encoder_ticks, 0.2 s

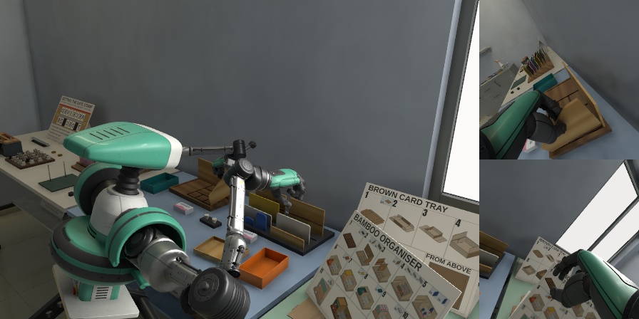R joints -37 95 94 135 69 -74 53, 498 -262 1097, 49 0 -87, 87 0 49, 20, tips 15 30 125, 24 64 126, 6 65 125, -10 40 66, -22 39 59. L joints 114 40 -97 63 54 -111 124, 653 422 891, 11 18 -98, 29 -95 -14, 1, tips 15 -38 124, 23 -54 125, 6 -55 125, -10 -43 56, -22 -42 51. Torso joints 130. Base. Camera -199 -1136 1605, 48 81 -33, 86 -51 1
1622,3128,3113,3588,2829,1210,2656,20,15,30,125,24,64,126,6,65,125,-10,40,66,-22,39,59,3339,2498,945,2761,2662,786,3456,1,15,-38,124,23,-54,125,6,-55,125,-10,-43,56,-22,-42,51,130,0,0,2048

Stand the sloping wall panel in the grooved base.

1622,3128,3113,3589,2829,1210,2656,20,15,30,125,24,64,126,6,64,126,-10,40,66,-21,39,59,3335,2494,946,2754,2663,787,3452,0,16,-52,120,23,-49,123,6,-49,122,-11,-43,55,-21,-41,52,130,0,0,2048
